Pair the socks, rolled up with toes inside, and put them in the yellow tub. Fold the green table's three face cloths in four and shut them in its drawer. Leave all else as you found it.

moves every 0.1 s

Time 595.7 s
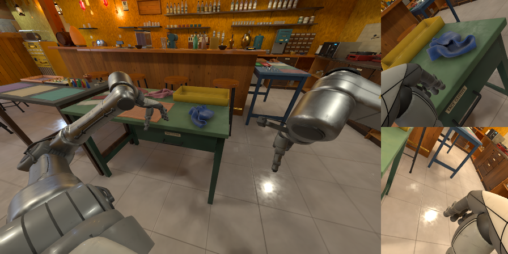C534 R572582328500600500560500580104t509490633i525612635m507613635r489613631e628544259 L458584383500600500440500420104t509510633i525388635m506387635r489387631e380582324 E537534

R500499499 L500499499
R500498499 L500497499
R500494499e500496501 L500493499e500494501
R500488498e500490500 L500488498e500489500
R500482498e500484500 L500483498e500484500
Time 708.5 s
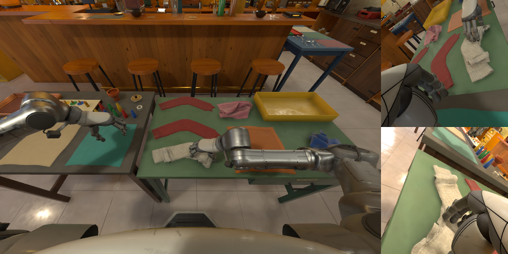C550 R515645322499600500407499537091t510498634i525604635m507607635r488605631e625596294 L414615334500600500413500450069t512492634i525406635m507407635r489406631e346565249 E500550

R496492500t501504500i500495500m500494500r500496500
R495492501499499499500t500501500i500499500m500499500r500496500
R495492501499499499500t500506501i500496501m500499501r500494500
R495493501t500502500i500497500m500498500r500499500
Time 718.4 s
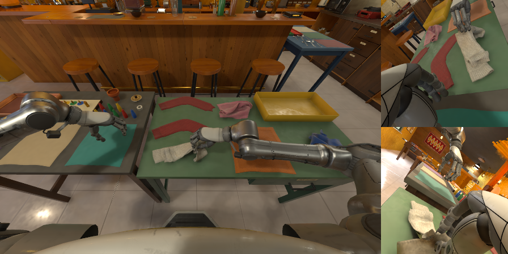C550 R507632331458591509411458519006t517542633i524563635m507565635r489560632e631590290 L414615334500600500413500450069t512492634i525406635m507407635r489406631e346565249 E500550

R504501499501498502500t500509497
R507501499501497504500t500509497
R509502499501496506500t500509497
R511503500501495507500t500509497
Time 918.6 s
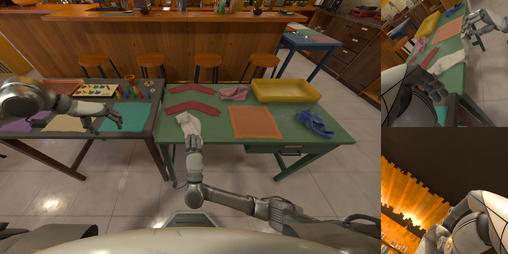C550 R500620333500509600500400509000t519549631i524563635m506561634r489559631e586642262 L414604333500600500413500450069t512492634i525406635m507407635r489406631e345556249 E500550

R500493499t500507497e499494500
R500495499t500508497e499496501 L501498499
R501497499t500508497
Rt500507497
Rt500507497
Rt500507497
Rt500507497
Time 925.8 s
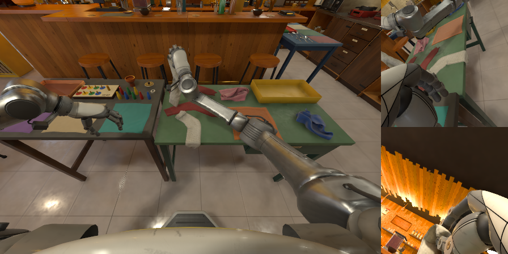C551 R477568425470526592492404525000t519549631i524563635m506561634r489559631e564598323 L414605333500600500413500450069t512492634i525406635m507407635r489406631e345557248 E500550

Rt500508497
Rt500507497
Rt500507497
Rt500507497
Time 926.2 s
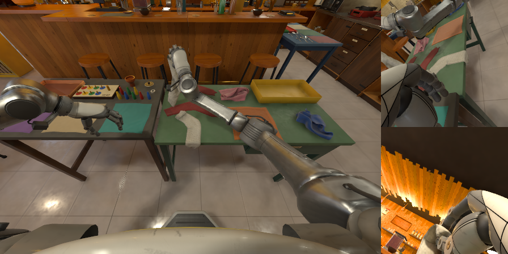C551 R477568425470526592492404525000t519549631i524563635m506561634r489559631e564598323 L414605333500600500413500450069t512492634i525406635m507407635r489406631e345557248 E500550

Rt500507497
Rt500507497
Rt500507497
Rt500508497
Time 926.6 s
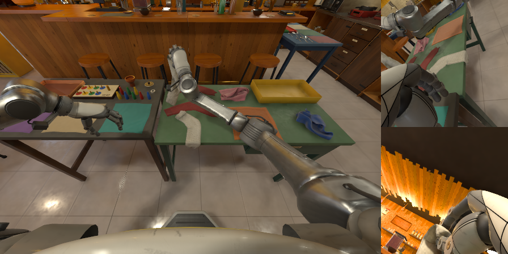C551 R477568425470526592492404525000t519549631i524563635m506561634r489559631e564598323 L414605333500600500413500450069t512492634i525406635m507407635r489406631e345557248 E500550

Rt500508497
Rt500507497
Rt500507497
Rt500507497
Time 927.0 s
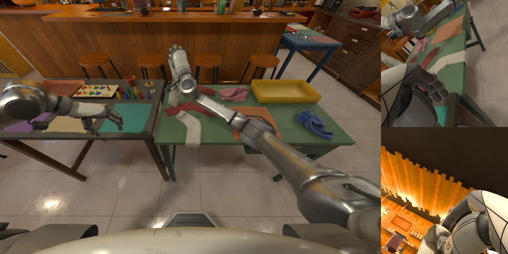C551 R477568425470526592492404525000t519549631i524563635m506561634r489559631e564598323 L414605333500600500413500450069t512492634i525406635m507407635r489406631e345557248 E500550

Rt500508497
Rt500508497
Rt500507497
Rt500507497
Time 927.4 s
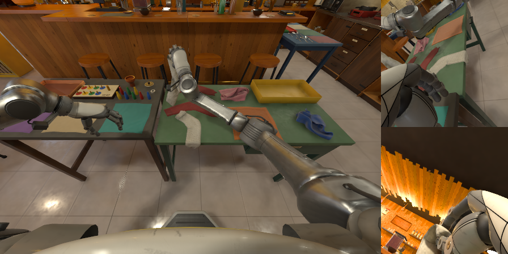C551 R477568425470526592492404525000t519549631i524563635m506561634r489559631e564598323 L414605333500600500413500450069t512492634i525406635m507407635r489406631e345557248 E500550

Rt500507497
Rt500507497
Rt500507497
Rt500508497
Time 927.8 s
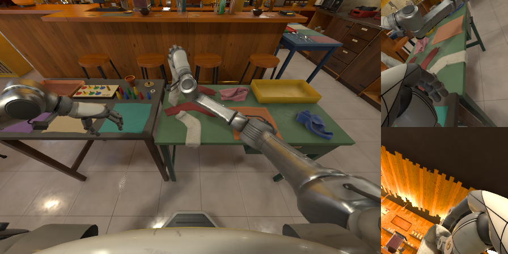C551 R477568425470526592492404525000t519549631i524563635m506561634r489559631e564598323 L414605333500600500413500450069t512492634i525406635m507407635r489406631e345557248 E500550

Rt500508497
Rt500507497
Rt500507497
Rt500507497
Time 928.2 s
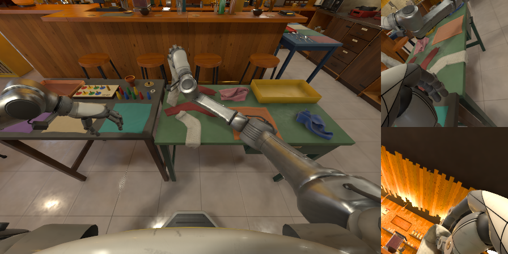C551 R477568425470526592492404525000t519549631i524563635m506561634r489559631e564598323 L414605333500600500413500450069t512492634i525406635m507407635r489406631e345557248 E500550

Rt500507497
Rt500508497
Rt500508497
Rt500507497
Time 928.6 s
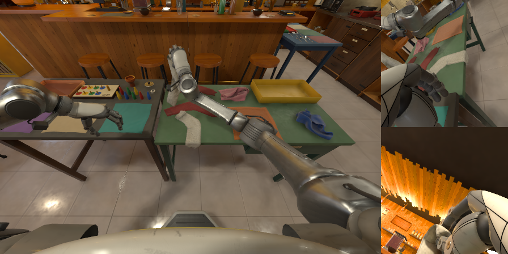C551 R477568425470526592492404525000t519549631i524563635m506561634r489559631e564598323 L414605333500600500413500450069t512492634i525406635m507407635r489406631e345557248 E500550

Rt500507497
Rt500507497
Rt500507497
Rt500508497
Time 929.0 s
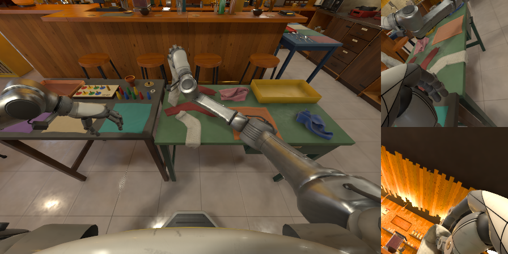C551 R477568425470526592492404525000t519549631i524563635m506561634r489559631e564598323 L414605333500600500413500450069t512492634i525406635m507407635r489406631e345557248 E500550

Rt500508497
Rt500507497
Rt500507497
Rt500507497
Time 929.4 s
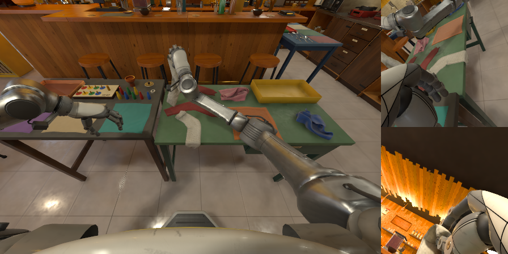C551 R477568425470526592492404525000t519549631i524563635m506561634r489559631e564598323 L414605333500600500413500450069t512492634i525406635m507407635r489406631e345557248 E500550

Rt500507497
R502498497t500507497
R504498495500499500500t500508497
R505499492t500508497
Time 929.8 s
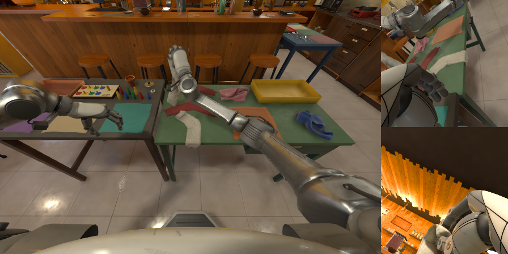C551 R477568424470526592491404525000t519549631i524563635m506561634r489559631e565598323 L414605333500600500413500450069t512492634i525406635m507407635r489406631e345557248 E500550

R507499490500498501500t500507497
R508499487501498501500t500507497e512503497
R509499484501498500500t500507497e515503496
R510499483500498500500t500508497
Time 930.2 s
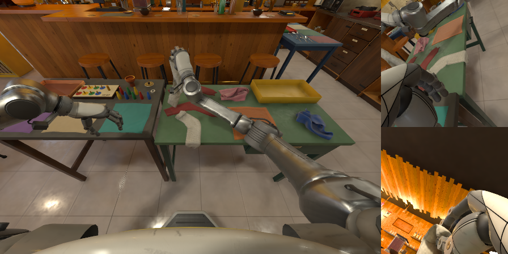C551 R480569420467526591491403524000t519549631i524563635m506561634r489559631e570600321 L414605333500600500413500450069t512492634i525406635m507407635r489406631e345557248 E500550

R510499483500497500500t500508497
R510499484t500507497
R509498484501497500500t500507497
R509499484t500507497
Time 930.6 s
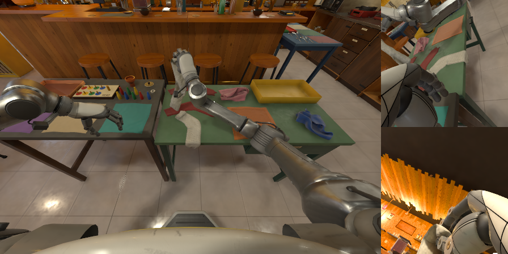C551 R483568413464526590490403524000t519549631i524563635m506561634r489559631e576603318 L414605333500600500413500450069t512492634i525406635m507407635r489406631e345557248 E500550

R509501485t500507497
R508502485t500508497
R508505485t500508497e510505494
R508507485t500507497
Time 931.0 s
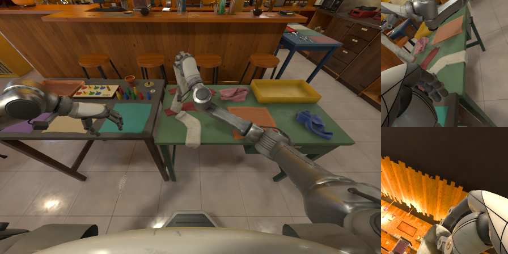C551 R486570407463526589490403523000t519550631i524563635m506561634r489559631e581606315 L414605333500600500413500450069t512492634i525406635m507407635r489406631e345557248 E500550

R508509486t500507497
R508511486t500507497
R508511486t500507497
R507513486t500507497
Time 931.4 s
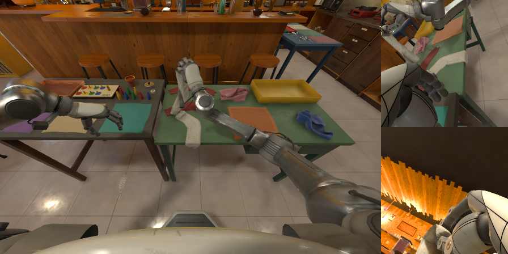C551 R489574402463526589490403523000t519549631i524563635m506561634r489559631e585609311 L414605333500600500413500450069t512492634i525406635m507407635r489406631e345557248 E500550

R507513487t500508497
R507513487t500508497
R507513487t500508497
R507512487t500507497e508506491
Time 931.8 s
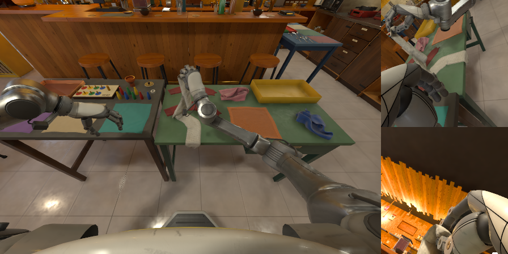C551 R492580397463525589490403523000t519550631i524563635m506561634r489559631e588614306 L414605333500600500413500450069t512492634i525406635m507407635r489406631e345557248 E500550

R507512488500501501500t500507497e506506492
R507511488500502501500t500507497
R505511487500503500500t500507497
R505512487500503500500t500507497
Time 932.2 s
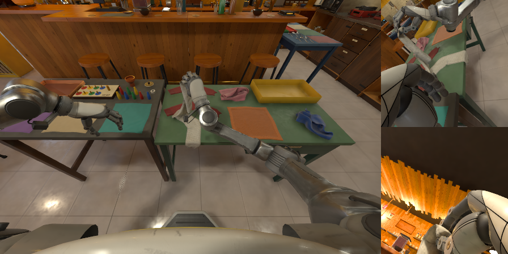C551 R494585392465525590491403524000t519549631i524563635m506561634r489559631e590617302 L414605333500600500413500450069t512492634i525406635m507407635r489406631e345557248 E500550

R505513488500503500500t500508497
R506513488500503500500t500508497
R505512488500503500500t500507497
R505512489500503500500t500507497
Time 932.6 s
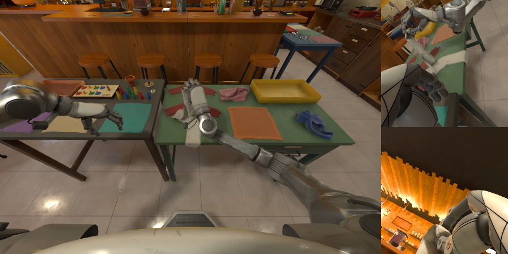C551 R496591387469525592492403524000t519549631i524563635m506561634r489559631e590621297 L414605333500600500413500450069t512492634i525406635m507407635r489406631e345557248 E500550

R504511490t500507497
R504509492500502500500t500507497
R503506494t500507497
R502504496500501500500t500508497e501500499
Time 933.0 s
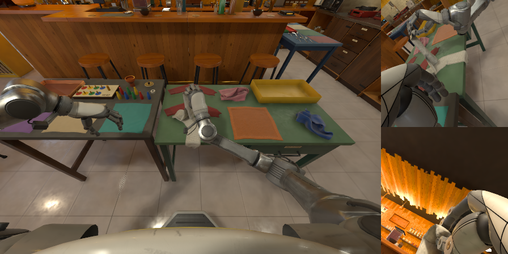C551 R497595385472526593493403524000t519549631i524563635m506561634r489559631e590624294 L414605333500600500413500450069t512492634i525406635m507407635r489406631e345557249 E500550

Rt500508497
Rt500507497
Rt500507497
Rt500507497
Rt500508497
Rt500508497
Rt500507497
Rt500507497
R502500497t500507497
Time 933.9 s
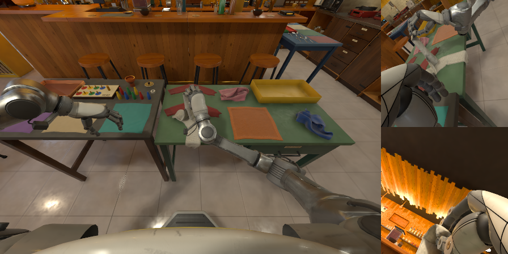C551 R497596384472526593493403525000t519549631i524563635m506561634r489559631e591624294 L414605333500600500413500450069t512492634i525406635m507407635r489406631e345557249 E500550

R503502495500501500500t500507497
R503504492500502500500t500507497
R503506490500503500500t500508497
R504508487500503500500t500508497
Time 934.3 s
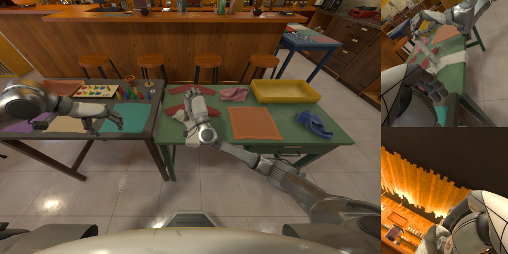C551 R498598382475526593493403525000t519549631i524563635m506561634r489559631e591625291 L414605333500600500413500450069t512492634i525406635m507407635r489406631e345557249 E500550

R505510486500503500500t500507497
R505510485500503500500t500507497
R504510485500504500500t500507497
R503510485500504500500t500507497
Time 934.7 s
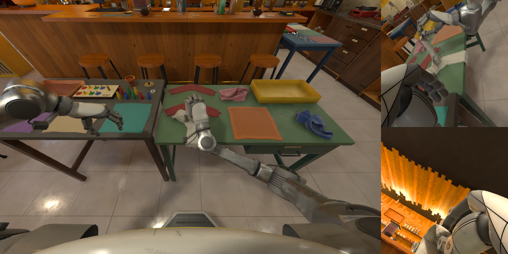C551 R500602376479526594494403525000t519549631i524563635m506561634r489559631e590629286 L414605333500600500413500450069t512492634i525406635m507407635r489406631e345557249 E500550

R504511486500504500500t500507497
R504511486500503500500t500508497
R504511486500503500500t500508497e499505491
R503511486500503500500t500507497
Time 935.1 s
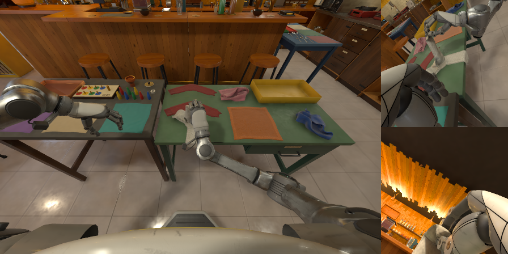C551 R501607371483526595495403526000t519549631i524563635m506561634r489559631e590632281 L414605333500600500413500450069t512492634i525406635m507407635r489406631e345557249 E500550

R503512486500504500500t500507497
R502512486t500507497
R502511486500503500500t500507497
R502512486t500507497
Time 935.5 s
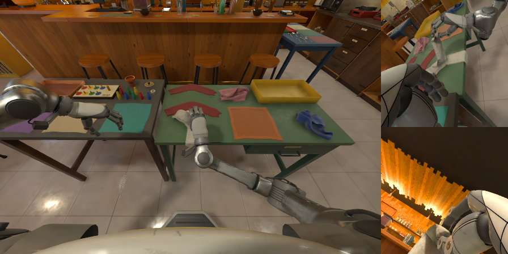C551 R502612365488526596496403526000t519549631i524563635m506561634r489559631e589635276 L414605333500600500413500450069t512492634i525406635m507407635r489406631e345557249 E500550

R502512486500502501500t500508497
R503512487500502500500t500508497
R502512487500503500500t500507497
R502513487t500507497
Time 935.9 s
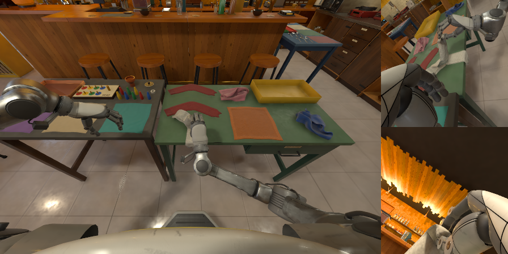C551 R503617360491526596497403526000t519549631i524563635m506561634r489559631e589637271 L414605333500600500413500450069t512492634i525406635m507407635r489406631e345557249 E500550

R502513486500502500500t500507497
R502513487500503500500t500507497
R502513487t500507497
R501513488500502500500t500507497
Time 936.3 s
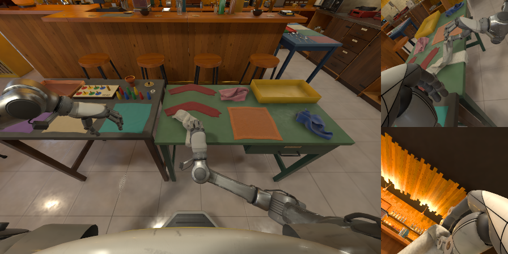C550 R503623355494526596498404526000t519549631i524563635m506561634r489559631e588639266 L414605333500600500413500450069t512492634i525406635m507407635r489406631e345557249 E500550

R501513488500502500500t500508497
R500514488500502500500t500508497
R501514489t500507497e498502495
R501514490500501500500t500507497e499502496
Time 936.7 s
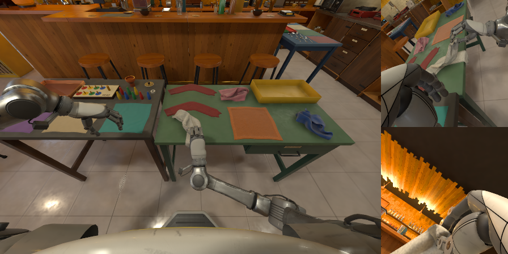C550 R504629350496526596499403526000t519549631i524563635m506561634r489559631e587641263 L414605333500600500413500450069t512492634i525406635m507407635r489406631e345557249 E500550

R501514490500501500500t500507497e498502495
R500515489500501500500t500507497e496503493
R500515489500501500500t500507497e496503494
R500515490500501500500t500508497
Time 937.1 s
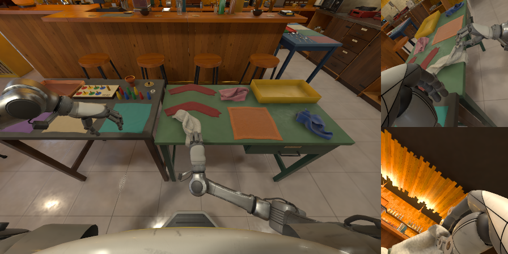C550 R503635346498526597499403526000t519549631i524563635m506561634r489559631e586642260 L414605333500600500413500450069t512492634i525406635m507407635r489406631e345557249 E500550

R500515491500501500500t500508497
R500514492t500507497
R500512493500501500500t500507497
R500508494t500507497
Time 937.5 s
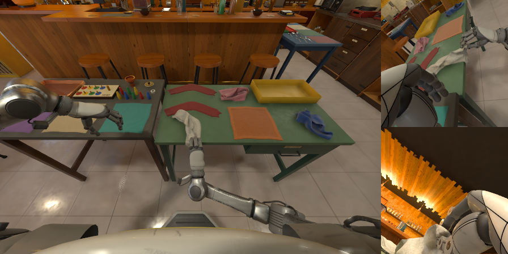C550 R503641343499526597500403526000t519549631i524563635m506561634r489559631e585643258 L414605333500600500413500450069t512492634i525406635m507407635r489406631e345557249 E500550

R501506496t500507497
R501503498t500508497
Rt500508497
Rt500507497
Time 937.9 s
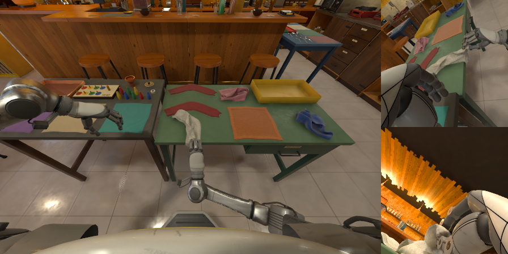C550 R503643342499526597500403526000t519549631i524563635m506561634r489559631e585643257 L414605333500600500413500450069t512492634i525406635m507407635r489406631e345557249 E500550

Rt500507497
Rt500507497
Rt500507497
Rt500507497
Rt500508497
Rt500508497
Rt500507497
Rt500507497
Rt500507497
R501500499t500507497
R501501498t500508497
R502503496t500508497
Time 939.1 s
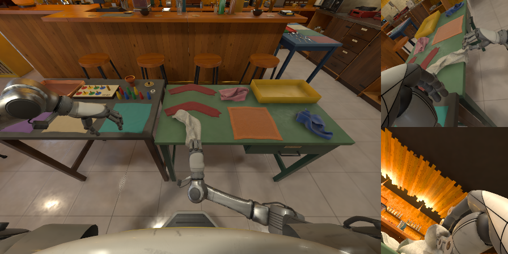C550 R503644342499526597500403526000t519549631i524563635m506561634r489559631e585643257 L414605333500600500413500450069t512492634i525406635m507407635r489406631e345557249 E500550

R502504495t500507497
R503505494t500507497
R503506492t500507497
R504507491t500507497
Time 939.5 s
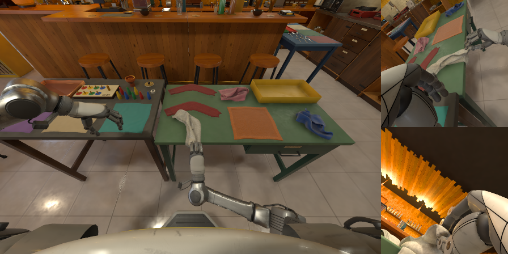C550 R504646340499526597500403526000t519549631i524563635m506561634r489559631e585643255 L414605333500600500413500450069t512492634i525406635m507407635r489406631e345557249 E500550

R504507492t500508497
R504507492t500508497
R504507492500501501500t500507497
R503506492t500507497
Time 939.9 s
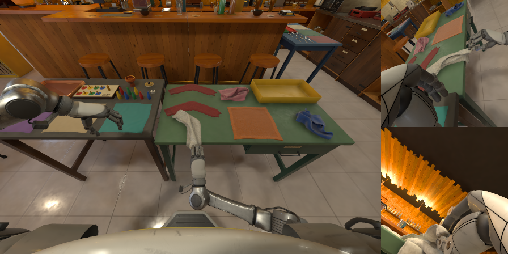C550 R505649337500526597500403526000t519549631i524563635m506561634r489559631e586643253 L414605334500600500413500450069t512492634i525406635m507407635r489406631e345557249 E500550

R503505493t500507497
R503504494t500507497
R503504495t500508497
Rt500508497
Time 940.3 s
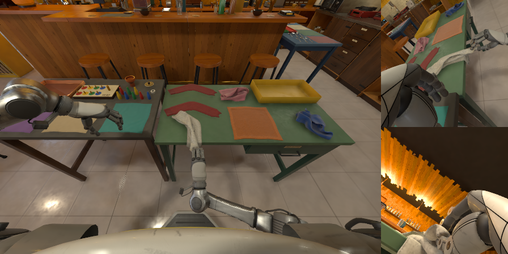C550 R506651335500526597501403526000t519549631i524563635m506561634r489559631e586643251 L414605334500600500413500450069t512492634i525406635m507407635r489406631e345557249 E500550

Rt500507497
Rt500507497
Rt500507497
Rt500507497
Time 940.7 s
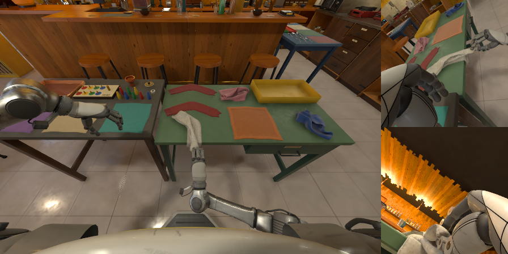C550 R506651335500526597501403526000t519549631i524563635m506561634r489559631e586643251 L414605334500600500413500450069t512492634i525406635m507407635r489406631e345557249 E500550

Rt500508497
Rt500508497
Rt500507497
Rt500507497
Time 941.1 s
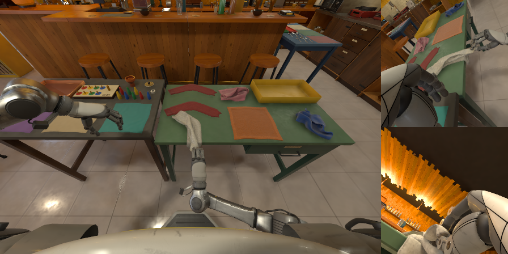C550 R506651335500526597501403526000t519549631i524563635m506561634r489559631e586643251 L414605334500600500413500450069t512492634i525406635m507407635r489406631e345557249 E500550

Rt500507497
Rt500507497
Rt500508497
R501497500t500508497
R500493502t500507497
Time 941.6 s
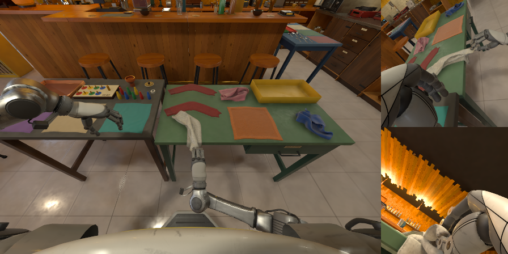C550 R506651335500526597501403526000t519549631i524563635m506561634r489559631e586643251 L414605334500600500413500450069t512492634i525406635m507407635r489406631e345557249 E500550

R500489504t500507497
R500486506t500507497
R500482508t500507497
R500480510t500507497
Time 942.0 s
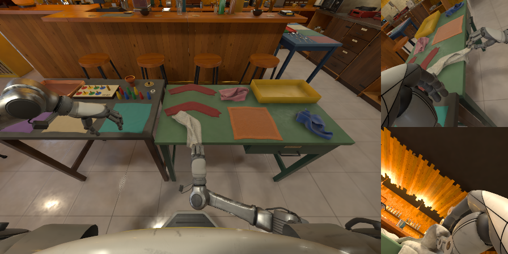C550 R506646337500526597501403526000t519549631i524563635m506561634r489559631e587643253 L414605334500600500413500450069t512492634i525406635m507407635r489406631e345557249 E500550

R500479511t500508497
R500479511t500508497
R500479512500499499500t500507497
R500480512t500507497
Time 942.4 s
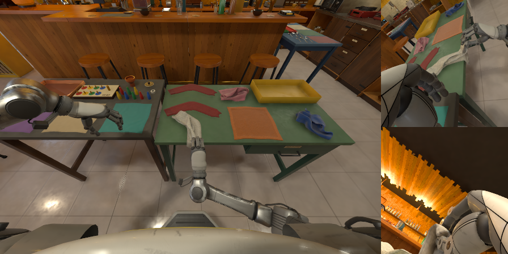C550 R505637343500526596500404526000t519549631i524563635m506561634r489559631e587642256 L414605334500600500413500450069t512492634i525406635m507407635r489406631e345557249 E500550

R499481512t500507497
R499481513t500507497
R500481514t500507497
R500482514t500507497
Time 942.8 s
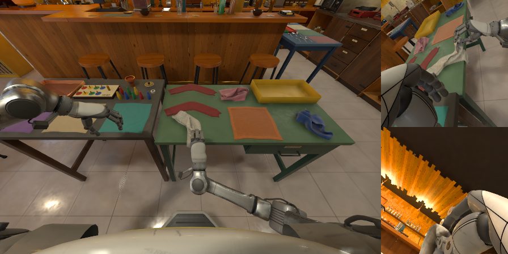C550 R505630348499527596499404527000t519549631i524563635m506561634r489559631e587642260 L414605333500600500413500450069t512492634i525406635m507407635r489406631e345557249 E500550

R500482514501499500500t500508497
R500482515t500508497
R500481517500498500500t500507497e501494518
R500480518500498500500t500507497
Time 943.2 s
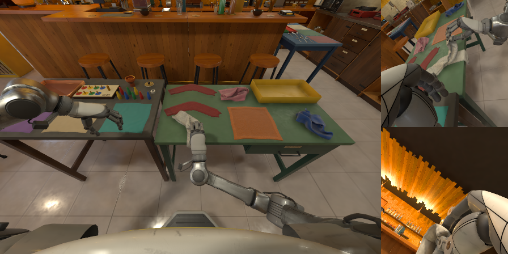C550 R504622355498526596499403526000t519549631i524563635m506561634r489559631e586640266 L414605333500600500413500450069t512492634i525406635m507407635r489406631e345557249 E500550

R500481519500498500500t500507497
R500481520t500507497
R500482520500498500500t500508497
R500482520501498501500t500508497
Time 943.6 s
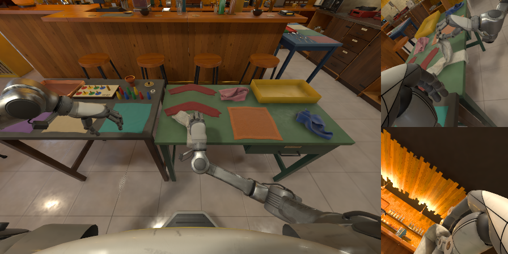C550 R504615364496527596498404526000t519549631i524563635m506561634r489559631e586638273 L414605333500600500413500450069t512492634i525406635m507407635r489406631e345557249 E500550

R500484519501498501500t500507497
R500486518500498500500t500507497
R501489517500498500500t500507497
R501492515500498500500t500507497
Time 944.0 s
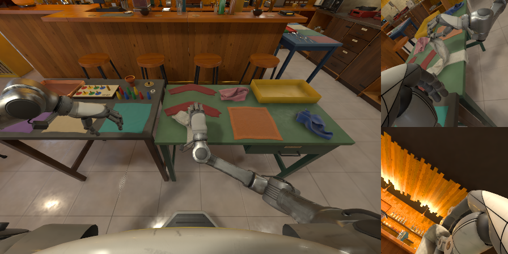C551 R503610372493526596498403526000t519549631i524563635m506561634r489559631e585635279 L414605333500600500413500450069t512492634i525406635m507407635r489406631e345557249 E500550

R503496513t500508497
R505500512500499500500t500508497e505492510
R511507511t500507497
R516513511t500507497
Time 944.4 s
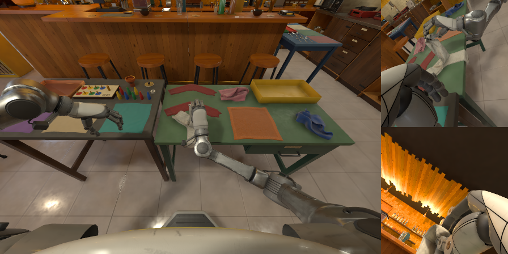C551 R505610377491526596497403526000t519549631i524563635m506561634r489559631e588632282 L414605333500600500413500450069t512492634i525406635m507407635r489406631e345557249 E500550

R518518509t500507497
R515519505t500507497
R509518500t500507497
R502516495500502500500t500508497
